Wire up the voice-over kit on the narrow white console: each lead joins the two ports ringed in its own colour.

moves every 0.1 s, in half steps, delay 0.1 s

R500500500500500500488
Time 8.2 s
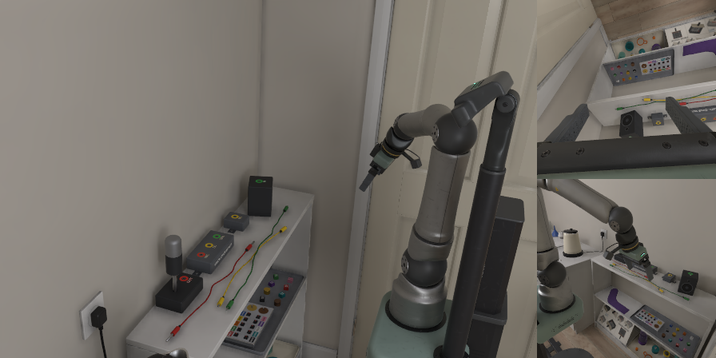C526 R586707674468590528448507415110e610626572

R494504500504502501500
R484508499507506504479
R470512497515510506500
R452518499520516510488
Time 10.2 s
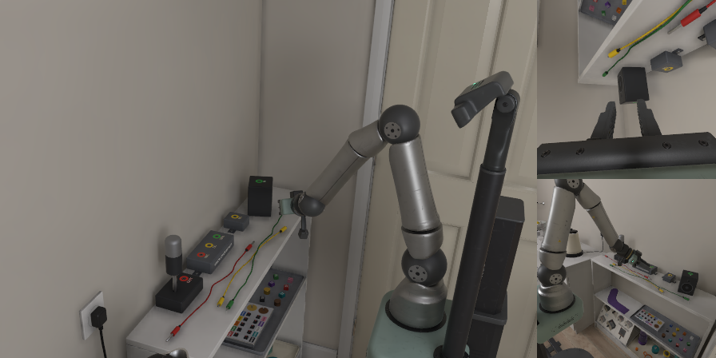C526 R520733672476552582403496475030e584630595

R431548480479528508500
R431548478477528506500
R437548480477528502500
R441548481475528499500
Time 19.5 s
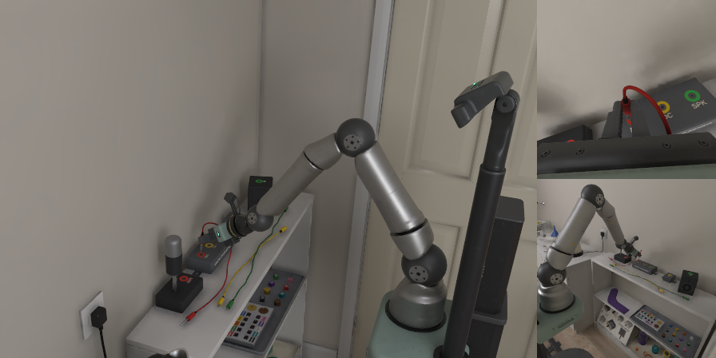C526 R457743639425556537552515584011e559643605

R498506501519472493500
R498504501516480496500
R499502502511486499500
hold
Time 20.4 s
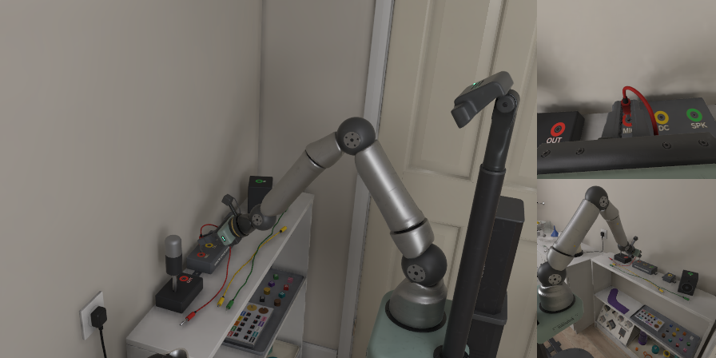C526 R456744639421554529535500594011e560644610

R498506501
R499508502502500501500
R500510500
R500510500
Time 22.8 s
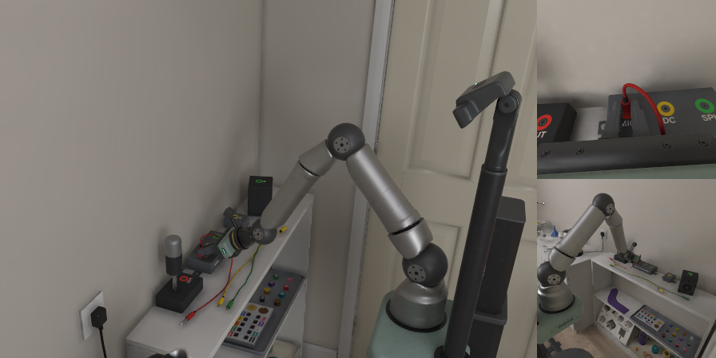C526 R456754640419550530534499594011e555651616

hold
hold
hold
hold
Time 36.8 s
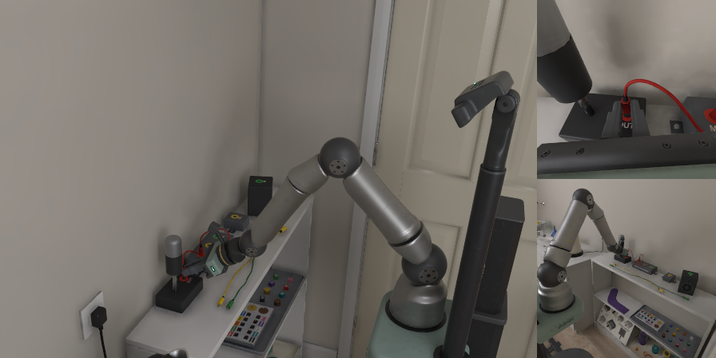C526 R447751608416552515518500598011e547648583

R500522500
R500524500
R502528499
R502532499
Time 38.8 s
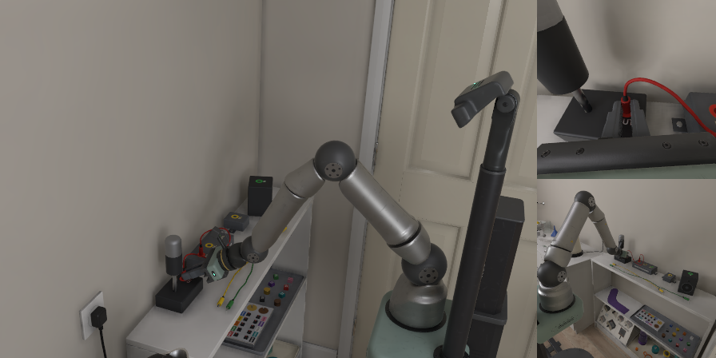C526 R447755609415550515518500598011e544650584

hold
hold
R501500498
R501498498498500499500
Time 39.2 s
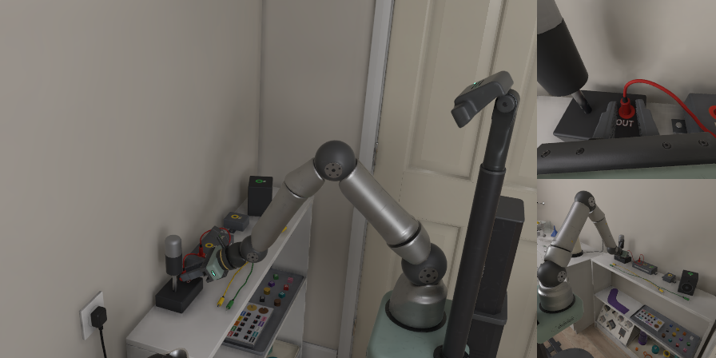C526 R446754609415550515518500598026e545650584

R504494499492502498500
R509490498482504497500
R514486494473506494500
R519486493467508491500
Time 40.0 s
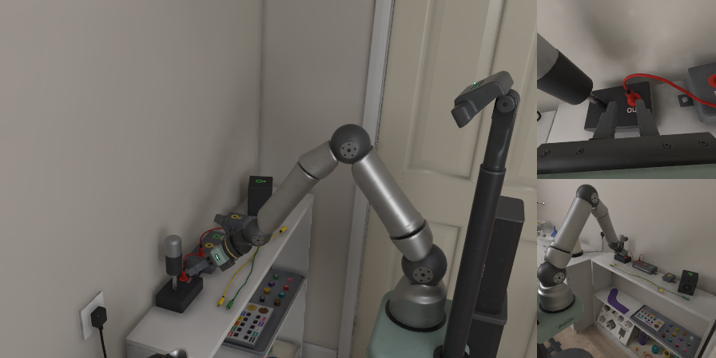C526 R453749606421561503529532590026e555643595

R527486485467512486500
R528486483467512486500
R527488485467514486500
R525490486467514486500
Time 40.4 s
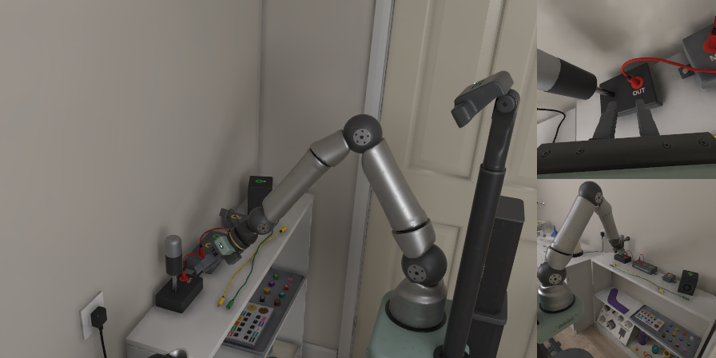C526 R459746602428569494542550576026e564640605

R524492488467514484500
R524492488470514483500
R523494486470514483500
R524498488470516483503
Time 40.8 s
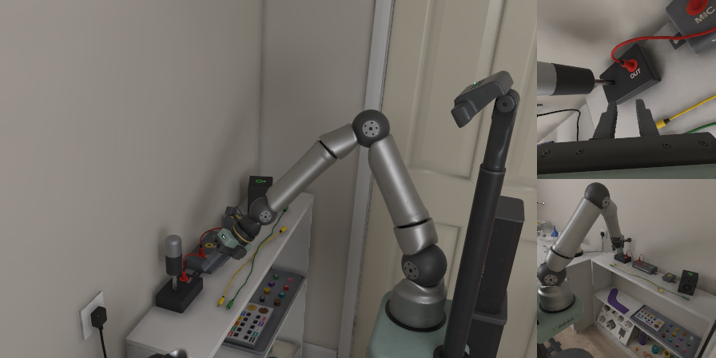C526 R465744600435575485556560556026e571641617

R526502491472516482500
R526506489473516480500
R524508488473518480500
R524510488473518480500
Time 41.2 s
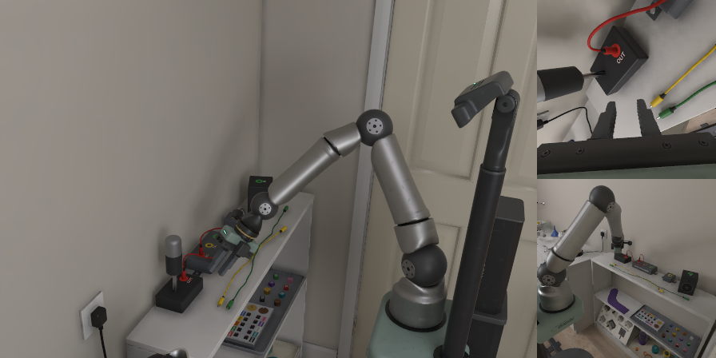C526 R470744597444579476572561534029e574644625

R526512489473516478500
R525514493475518478500
R523514494478518477500
R521516493478518475500
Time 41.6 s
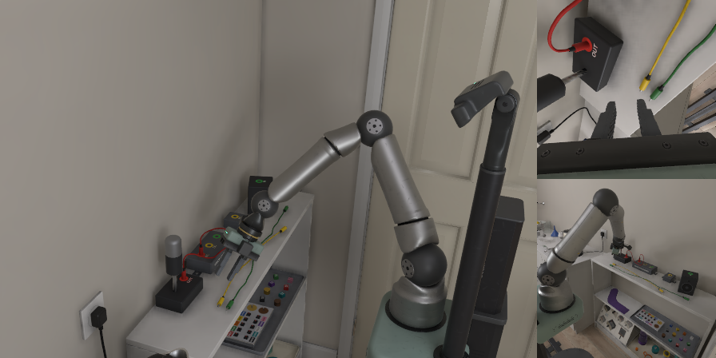C526 R476747595454582467584552512029e576646629

R518518495478518475500
R516518494478518475500
R512518495481520474500e485516515
R509518496481520474500e480516511
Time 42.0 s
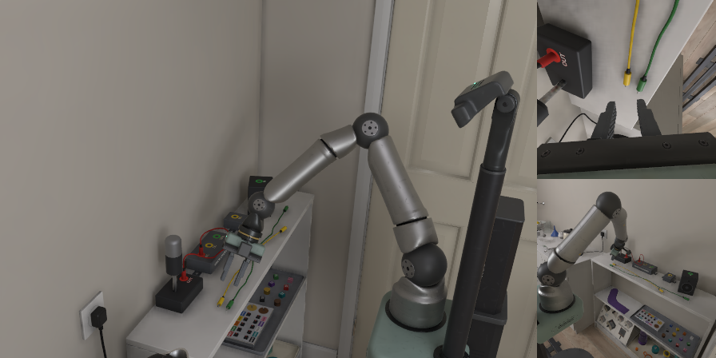C526 R480751594465584459593535492029e573648632

R507520496482518474500e477516506
R504520493483518472500
R502520494485518473500
R499516496488516478500
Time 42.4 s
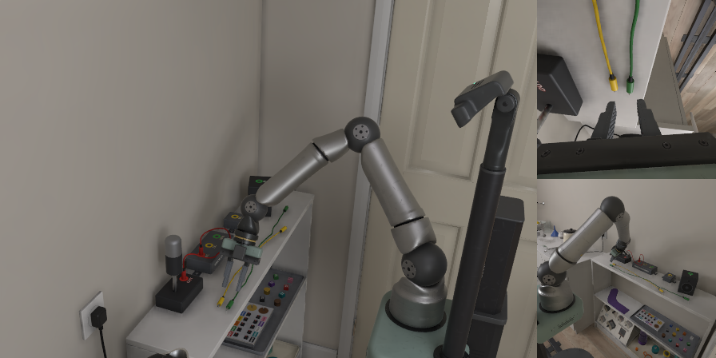C526 R481755593476584452596512474029e568652633

R499510498492510483500
R499506498496506491500
hold
hold
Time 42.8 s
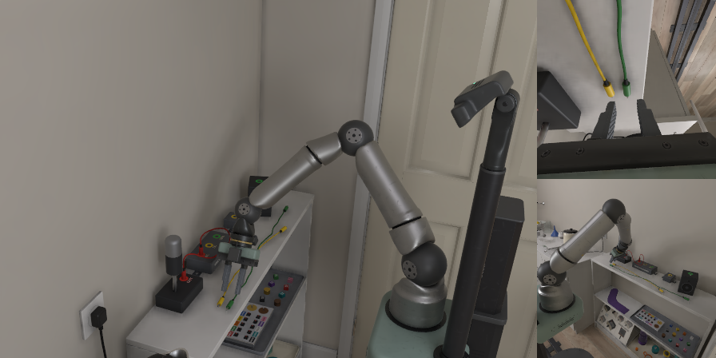C526 R481757592482584449594500467029e564655633

R502500501500500500500
hold
hold
R499504498500500500492
R497510495
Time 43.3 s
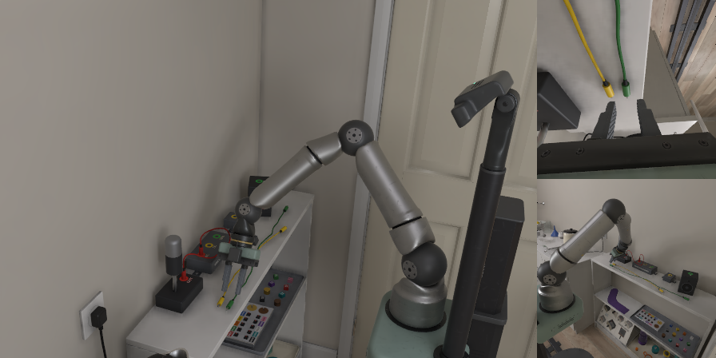C526 R481757592482584449594500467029e564655633

R498518493498498499500
R500522494
R499524496
R499524496
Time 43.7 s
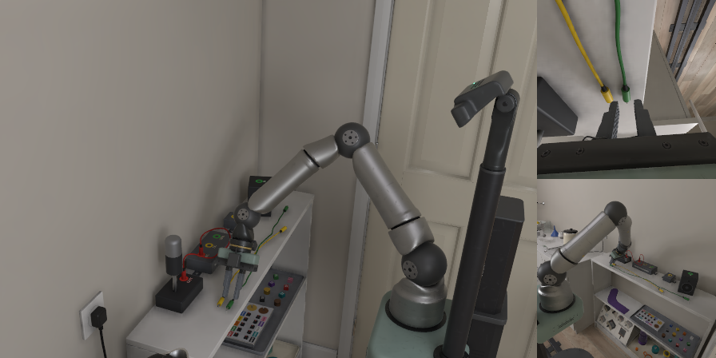C526 R481761591483584448595500468021e562657634

R501522498
R500516500
R500510500
R500506500
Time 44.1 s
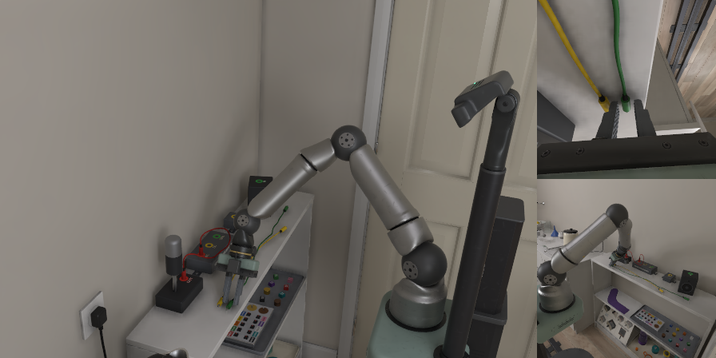C526 R481765590483584448595500468021e560659635

hold
hold
R500500500500500500479
hold
hold
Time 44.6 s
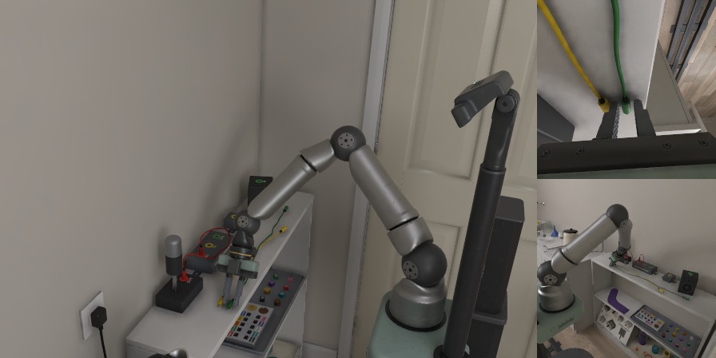C526 R481766590482584448595500468012e560660635

hold
hold
R500494500505498504500
R499488498510494507500
R498478493515490513500
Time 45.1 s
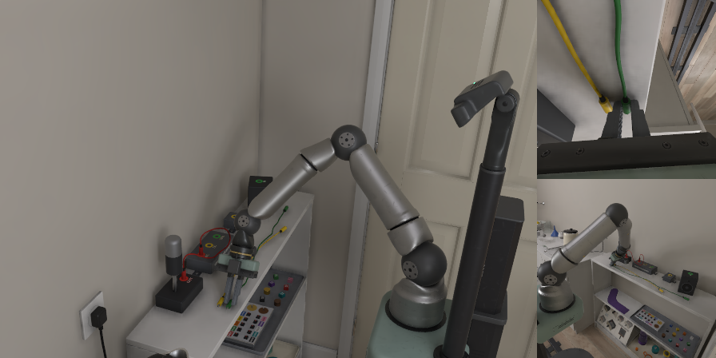C526 R481765590481585450595502469012e560659634

R495472490522486517500
R492464479526484518500
R486462469527482516500
R481460465527480516500
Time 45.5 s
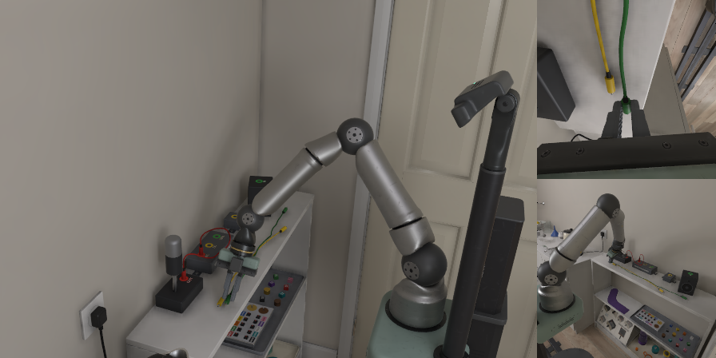C526 R479758587475589462596519481012e562650625

R476460462527480514500e502466434
R475460466527480514500e501472438
R474462476529480515500e504474443
R476466497527480514500e506480456
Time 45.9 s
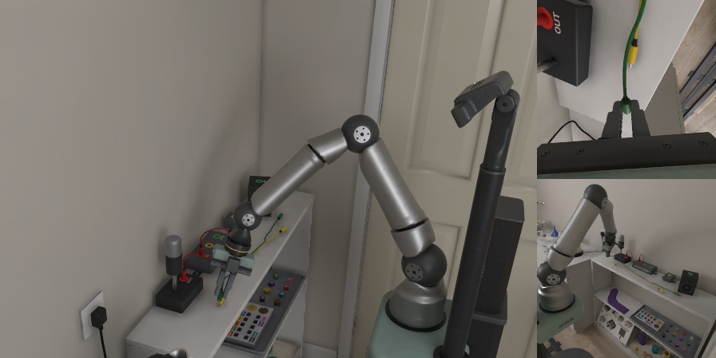C526 R474750579470593477595532502012e563643611

R479470521527480514500
R484472547528478512500
R489476568528478512500
R492480587526478512500
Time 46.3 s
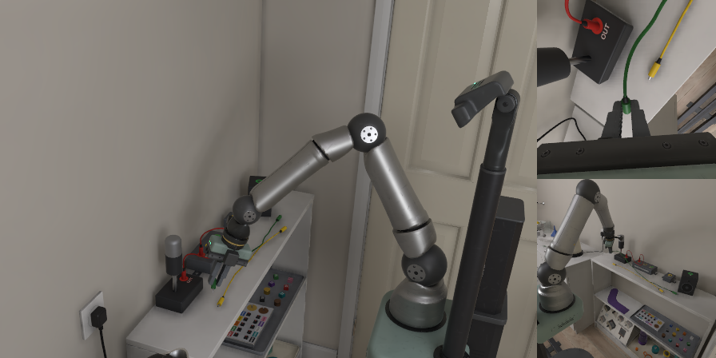C526 R470743586463592492589538525012e565639604

R495484598526478512500
R497486603528478512500
R499488604528478512500
R501490606528478512500e522502531
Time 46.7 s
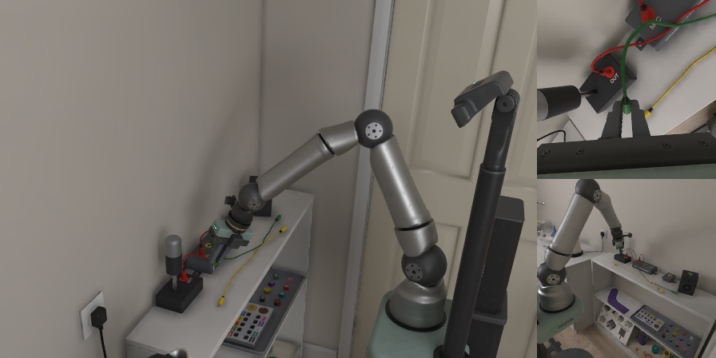C526 R468739608454589503579539548012e570637607

R500494608526480512500
R502498609525480514500
R503500607527478514500
R503506605530480513500
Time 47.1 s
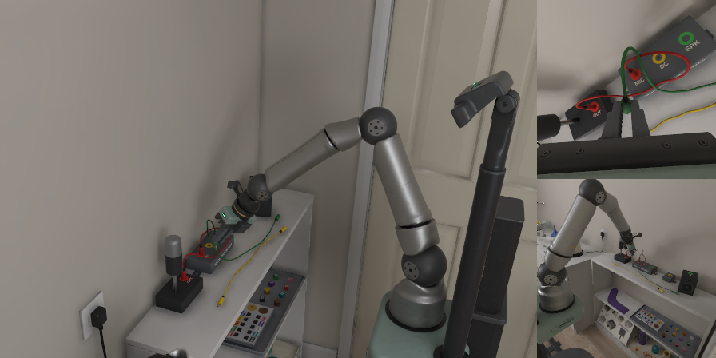C526 R469738632445582512566534567012e574638614

R501510604530480513500
R500514594528480512500
R502518588527482514500
R496522572529482515500
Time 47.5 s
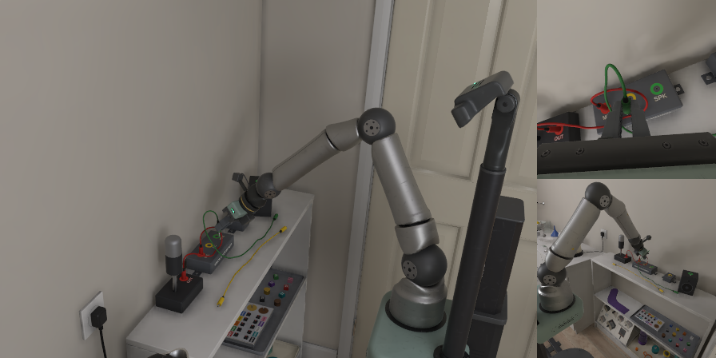C526 R469740651436574519552525582012e575641621

R492524556530484513500
R488524540530486513500
R488522528530488513500
R491516516523492509500
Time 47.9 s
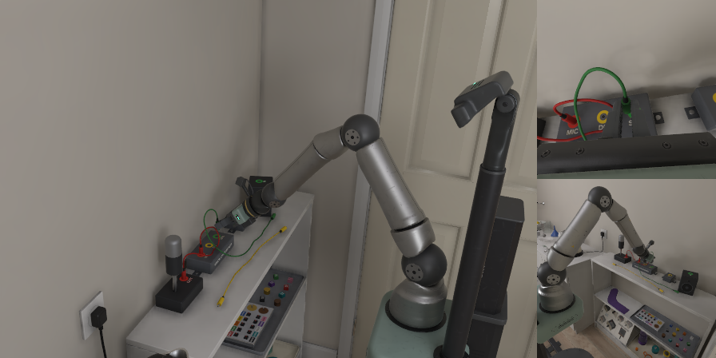C526 R467746665424560525538508592012e564645617

R495510511515496506500
R498506506508498502500
hold
R500500500500500500500
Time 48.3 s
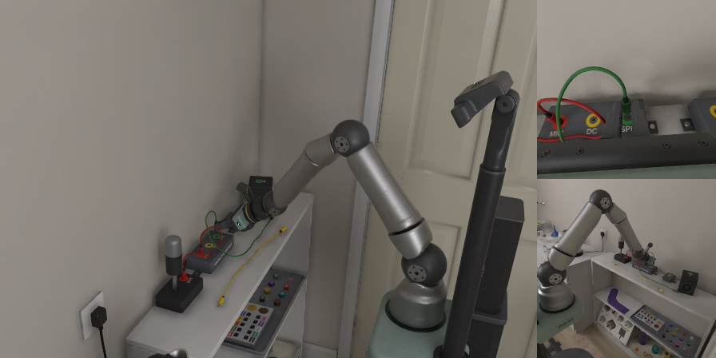C526 R466748667422555529534500594012e558647614

hold
hold
R501502498502500501500
R503504497503500503500
R501508496503500503500
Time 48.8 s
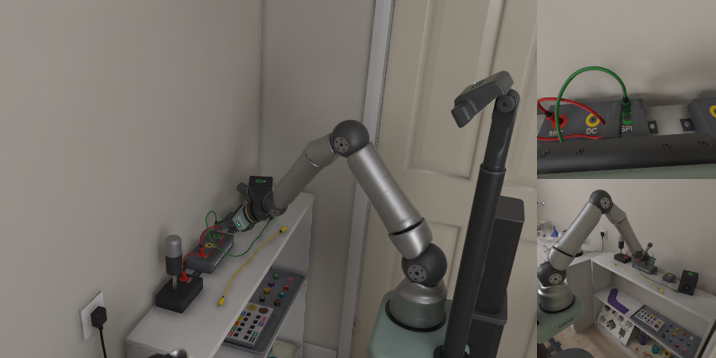C526 R466749667421554529534499594012e557648614

R501508498
R500510500
R502510501
R500512500
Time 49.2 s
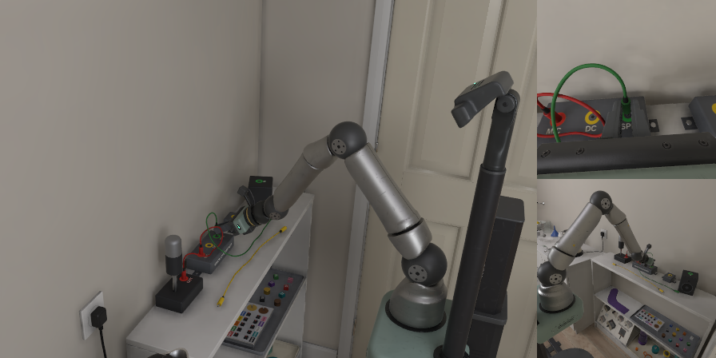C526 R466751667421553530534499594012e556648613

R500512500
R498514499
R498516499
R498516499
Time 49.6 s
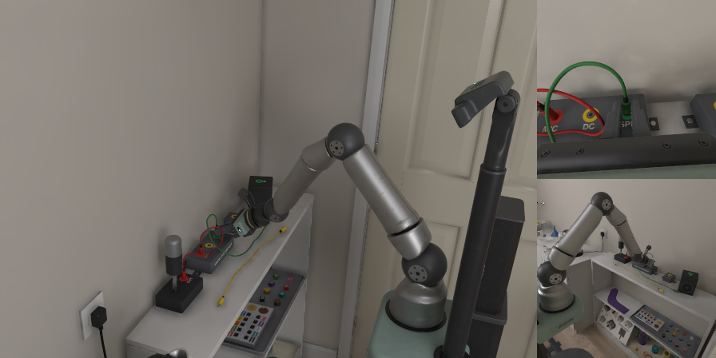C526 R466752667420553530534499594012e554650614

R498520499
R498524499
R498526499
R498528499
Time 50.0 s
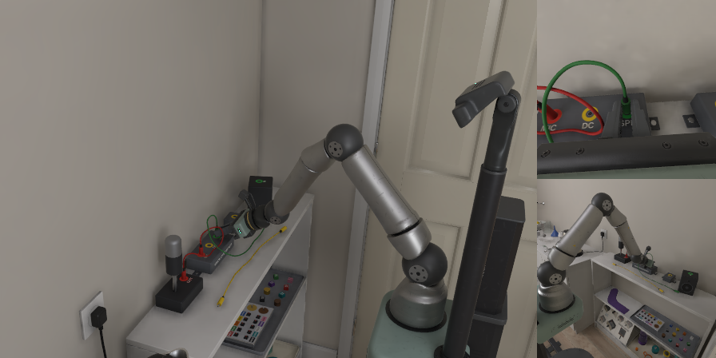C526 R466754667420551530534499594012e553650614

R498528499
R498532499
R500538500
R498502501500500500500
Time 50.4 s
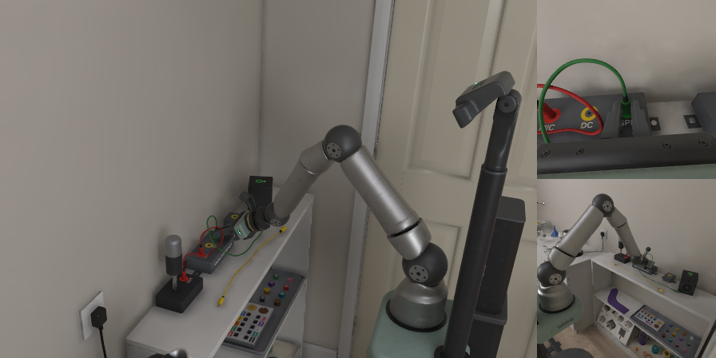C526 R466754667419550530534499594012e552651614

hold
hold
hold
hold
hold
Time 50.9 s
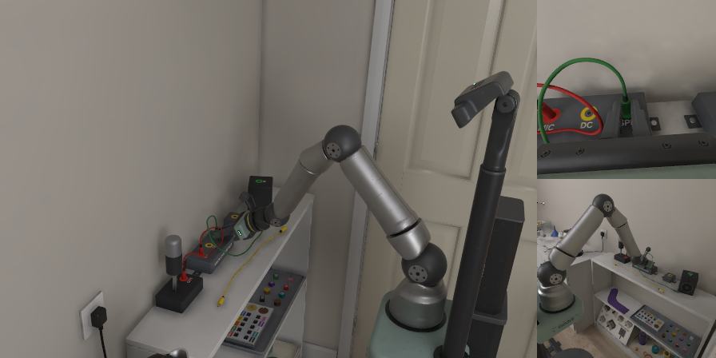C526 R466754667419550530534499594012e553651614

hold
R498498501
hold
hold
R498498501500500500514
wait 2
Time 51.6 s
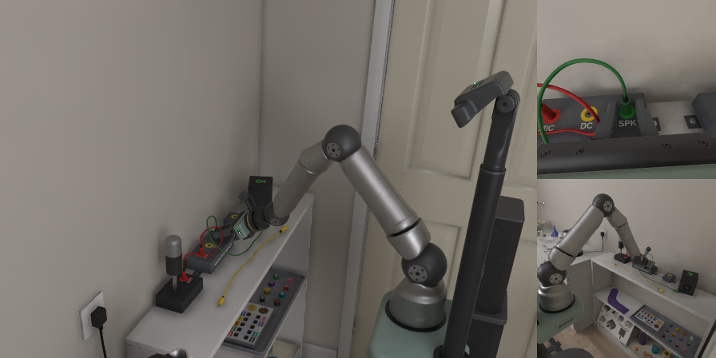C526 R466754667419550530534499594026e553651614

hold
R502496499503500497500
R509492498506498493500
R518484497512496487500
R526478497518494480500
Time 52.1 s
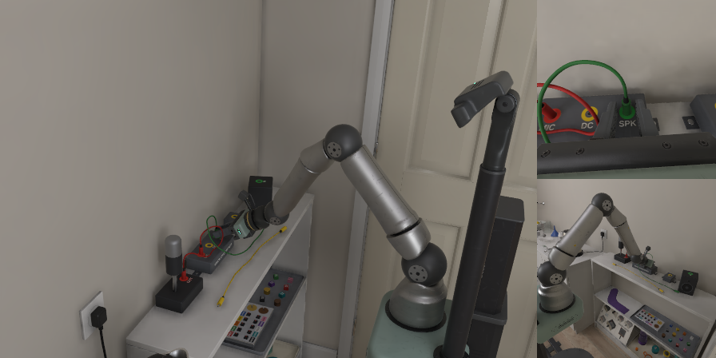C526 R466753667420551531533496594026e553650613

R531470494521492477500
R538470498524492474500
R541472501524492474500
R540472505522490473500
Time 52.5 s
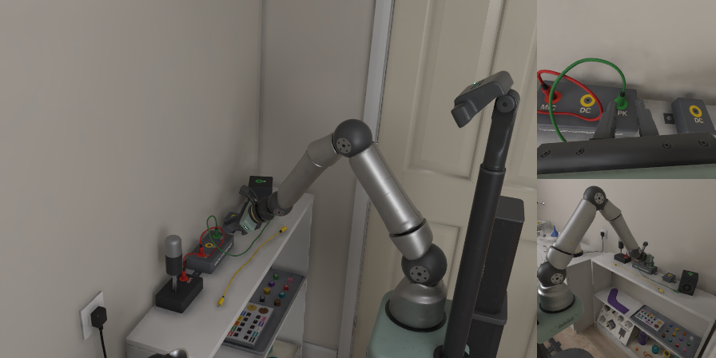C526 R473747666427559535526475593026e559644605

R543476510521490471500
R545482517521490471500
R542484520521488471500
R543486525519486470500
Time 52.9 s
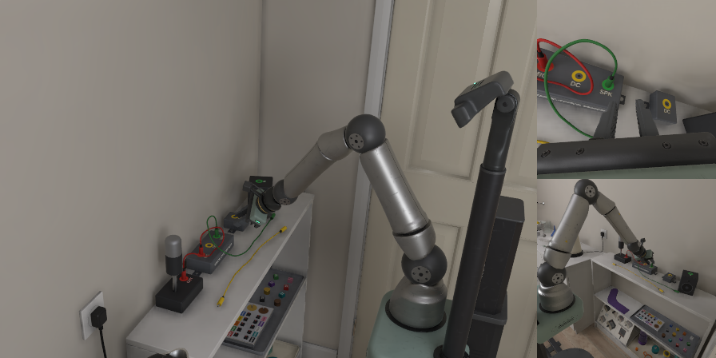C526 R483742668438567541511456589026e565638600

R542490529517486471500
R542492535517488471500
R539496536517486470503
R539498538515486469500
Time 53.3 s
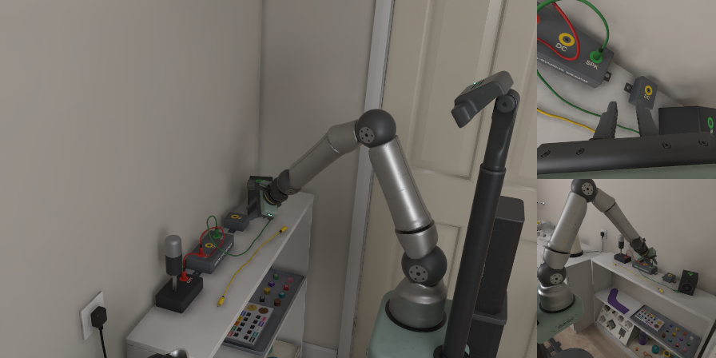C526 R492739675449574545490443582026e572636603

R538500542513486470500
R536504542513484470500
R535506543511484468500
R533508543511484468500
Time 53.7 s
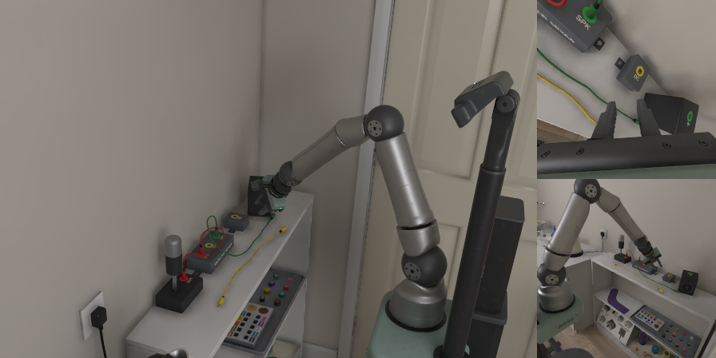C526 R501739684462579549467439572029e578636612

R533512543509484469500
R528514541509484469500
R523518542509482469500
R517520542507482469500
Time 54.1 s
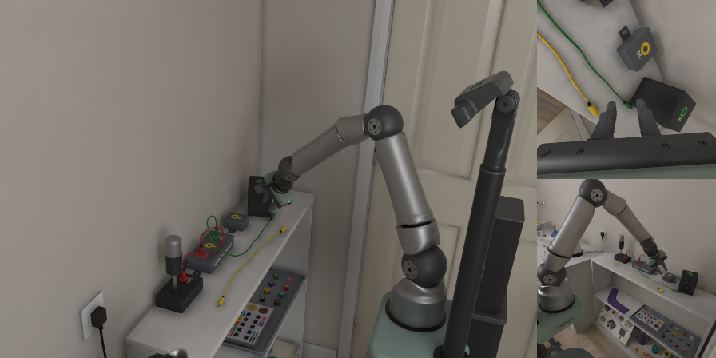C526 R508742694476583551444445562029e579639619

R513522541506484466500
R505524539506482466500
R500526535503482468500
R499528533503484470500
